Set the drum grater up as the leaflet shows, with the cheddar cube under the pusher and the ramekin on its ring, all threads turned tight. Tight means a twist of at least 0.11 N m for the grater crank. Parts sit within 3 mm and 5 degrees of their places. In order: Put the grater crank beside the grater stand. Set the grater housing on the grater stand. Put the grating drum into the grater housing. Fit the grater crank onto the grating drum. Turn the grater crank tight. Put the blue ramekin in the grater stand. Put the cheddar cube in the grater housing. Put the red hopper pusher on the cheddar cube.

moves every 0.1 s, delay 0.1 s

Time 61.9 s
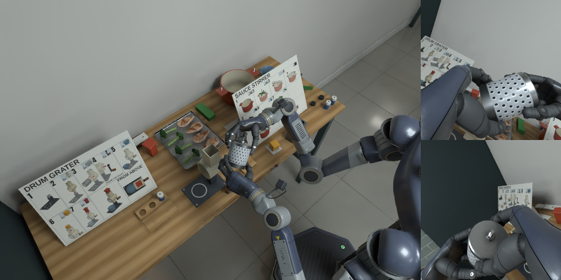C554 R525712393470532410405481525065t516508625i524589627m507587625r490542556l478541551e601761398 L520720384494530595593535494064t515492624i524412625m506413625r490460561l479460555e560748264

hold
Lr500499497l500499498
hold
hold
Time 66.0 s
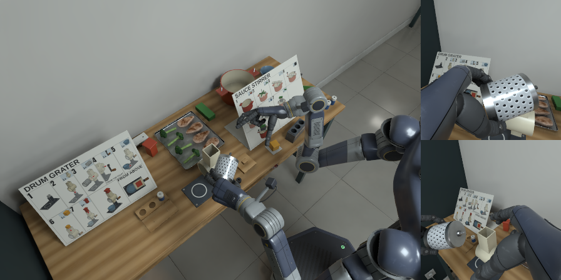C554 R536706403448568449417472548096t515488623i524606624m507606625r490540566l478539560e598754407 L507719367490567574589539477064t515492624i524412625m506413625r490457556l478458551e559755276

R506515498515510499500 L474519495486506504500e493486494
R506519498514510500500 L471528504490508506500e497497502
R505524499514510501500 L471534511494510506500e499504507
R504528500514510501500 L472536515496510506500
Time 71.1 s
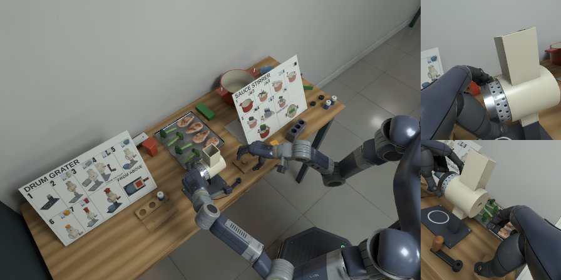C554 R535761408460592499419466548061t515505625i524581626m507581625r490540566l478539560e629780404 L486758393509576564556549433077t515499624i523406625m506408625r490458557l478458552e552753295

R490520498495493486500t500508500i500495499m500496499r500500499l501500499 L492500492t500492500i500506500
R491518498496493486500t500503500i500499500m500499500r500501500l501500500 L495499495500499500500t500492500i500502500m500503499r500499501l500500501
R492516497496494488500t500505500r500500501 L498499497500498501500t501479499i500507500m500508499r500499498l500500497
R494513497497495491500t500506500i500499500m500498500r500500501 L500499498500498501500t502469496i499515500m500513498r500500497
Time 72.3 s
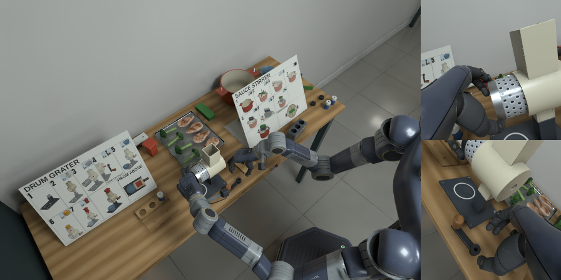C554 R529775405494599485406499535048t515516624i524578625m506578625r490540566l479539560e618774407 L481758389503577563559550436059t515491625i524410625m506424624r490460559l479460553e552752293

L500499499t503487499i498512500m500501500l500499499
Lt503482498i498514499m500504499r499499499l500499499
L501498500500499500500t504480498i498515499m500505499
L504499503t504482499m500502500r500499499
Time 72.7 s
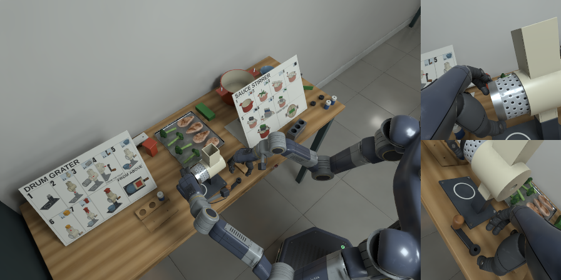C554 R529775405493599485406499535048t515516624i524578625m506578625r490540566l479539560e618774407 L480758389501577563560550438059t515492624i523411625m506423624r490459557l478459552e553752292

L508499506t504484499i499512500r500499499
L511499508t504487499i499511500m500498500
L513499509t504489499i499510500m500497500
L513499510t503490500i499509500m500497500
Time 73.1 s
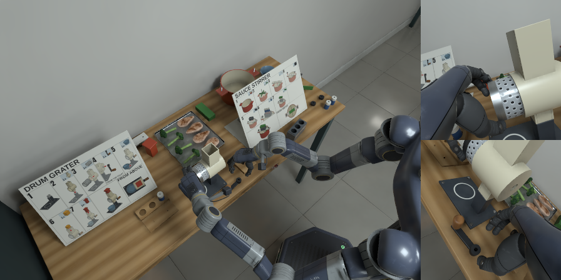C554 R529775405494599485406499535048t515516624i524578625m506578625r490540566l479539560e618774407 L483758391501577563560550438059t515492624i524411625m506425624r490457556l478458551e553753292

L512499510t503490500
L510499508i499510500
L508499506t503487500i499511500
L505499503t503485499i499512500m500501500
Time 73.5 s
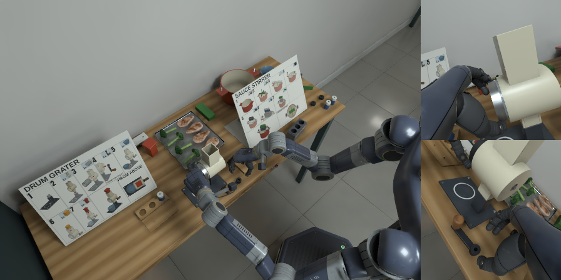C554 R529775405493599485406499535048t515516624i524578625m506578625r490540566l479539560e618774407 L487758394501577563560550438061t516493624i524412625m506422624r490457556l478458551e554755293

Lt503484499m500502500
Lt503483499
Lt503485499
Lt502489500i499509500
Lt501496500i500503500
Lt500501500i500499500m500499500
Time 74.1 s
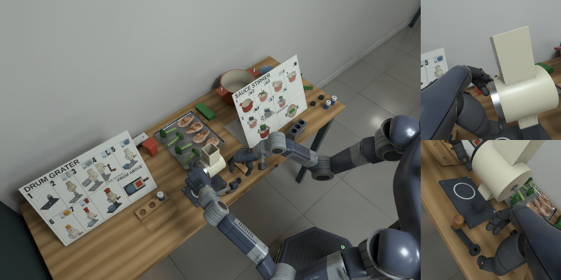C554 R529775405493599485406499535048t515516624i524578625m506578625r490540566l479539560e618774407 L488758395501577563560550438060t515492624i524411625m506424624r490457556l478458551e554755293

Lt500502500i500498500m500497500
Lt500503500i500497500m500495500
Lt500504500i500496500m500495500
Lm500490501r500501502l501502502
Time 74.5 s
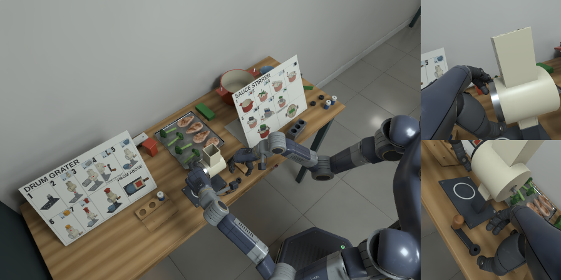C554 R529775405493599485406499535048t515516624i524578625m506578625r490540566l479539560e618774407 L488758395501577563560550438066t515495624i524408625m506420624r490457556l478458551e554755293

Li500501500m500491501r500502506l501503503
L501499499t500499500i500503500r500500505l500502505
L497499497t500499500m500497500r500501503
L493499494r500500502l500500503
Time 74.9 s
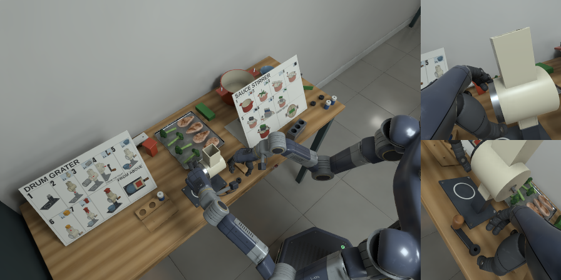C554 R529775405493599485406499535048t515516624i524578625m506578625r490540566l479539560e618774407 L488758395501577563560550438073t515497624i524409625m506411625r490459561l478461555e554755293

L492499492r500500502
L493499492r500500502l501500502
L496499495r500500502
Lr500500502l500500502
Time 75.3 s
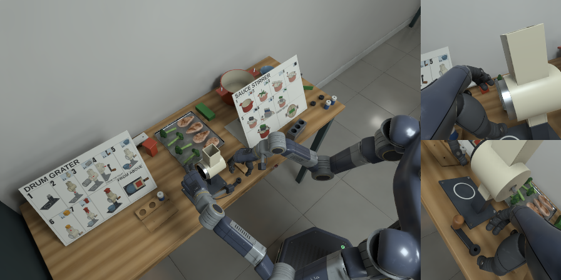C554 R529775405493599485406499535048t515516624i524578625m506578625r490540566l479539560e618774407 L484757392501577563560550438072t515497624i524409625m506410625r490459564l479461558e554754293

hold
Lt500495500i499505500m500504500r500501501l500500501
Lt500494500i499506500m500505500r500501501
Li500506500m500505500
Lt500495500i500505500m500505500
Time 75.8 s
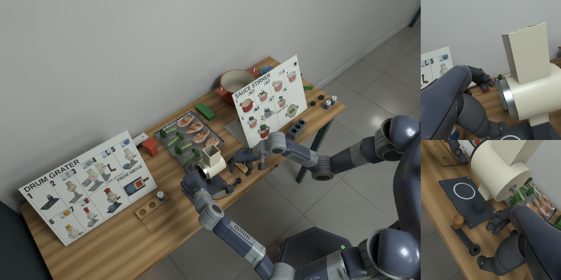C554 R529775405493599485406499535048t515516624i524578625m506578625r490540566l479539560e618774407 L484757392501577563560550438065t515493624i523413625m506413625r490460566l478461560e554754293

Lt500496500i500502500m500502500
Lt500488499i500506500m500505499r500499498l501499498
Lt500497500i500502500m500502500r500499500l501500500
Lt500502500i500500501m500501500r500500501
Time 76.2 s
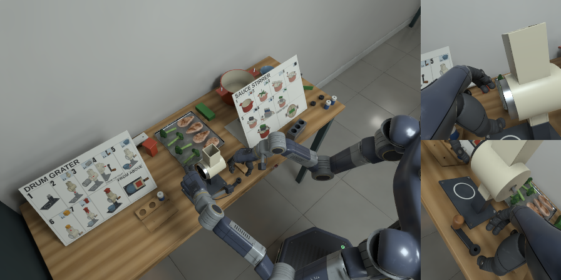C554 R529775405493599485406499535048t515516624i524578625m506578625r490540566l479539560e618774407 L484757392501577563560550438053t515486624i524418625m506418625r490460566l479461559e554754293

Li500498500
hold
hold
L505500504499501500500
